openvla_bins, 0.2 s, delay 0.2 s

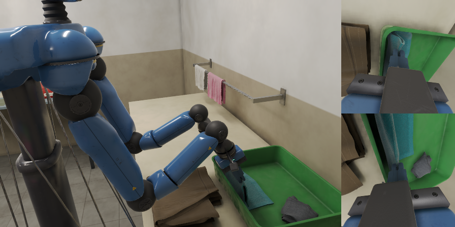R 257 238 925, 46 79 40, 86 -51 2, 4. L 216 176 1093, 46 79 40, 86 -51 2, 4. Base. Camera 702, -7 -93 -36

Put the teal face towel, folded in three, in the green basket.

132 135 130 128 128 129 4 132 135 131 127 125 130 3 128 128 128
